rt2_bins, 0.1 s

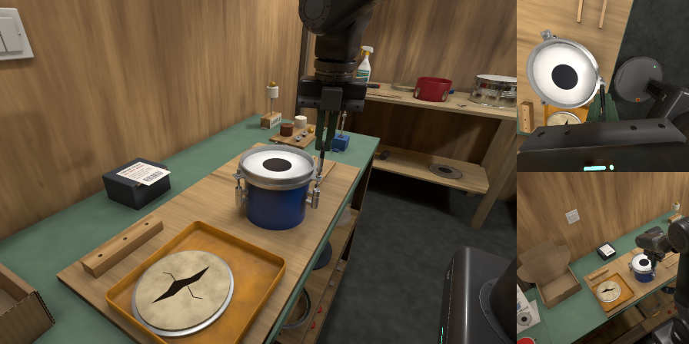R 438 -81 1019, 0 0 -100, -93 -38 0, 7. Base. Camera 269 395 1230, 48 -72 -49, -82 -57 2

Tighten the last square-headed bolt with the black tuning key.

0 128 128 128 128 128 128 254 128 128 128
